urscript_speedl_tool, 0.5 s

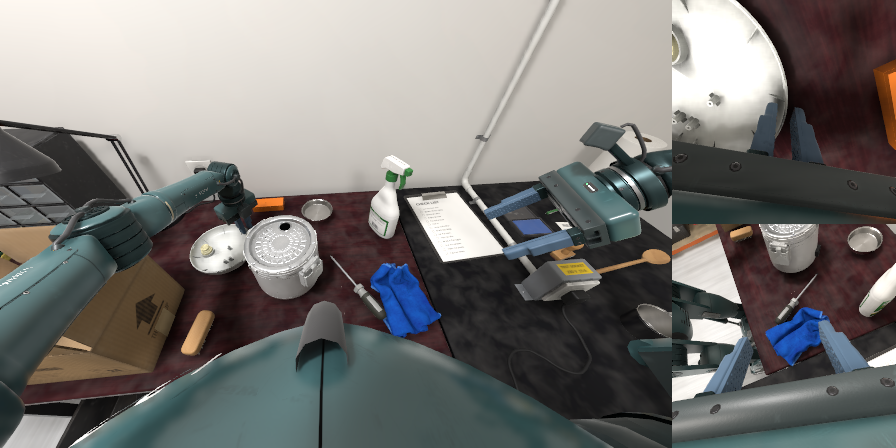R 268 272 236, -71 70 8, 12 1 99, 74. L -296 550 490, -2 100 0, 56 1 83, 16. Base. Head -2 47. Camera 579, 0 74 68, 100 0 0

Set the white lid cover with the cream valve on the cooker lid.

speedl(in_tool([0.000, 0.000, 0.000, 0.00, 0.00, 0.00]), a=5) # right
rq_move(83) # right
speedl(in_tool([-0.001, 0.000, 0.000, 0.00, 0.00, 0.00]), a=5) # left
rq_move(254) # left
set_base([0.000, 0.000, 0.000])
set_head([0.00, 0.00])
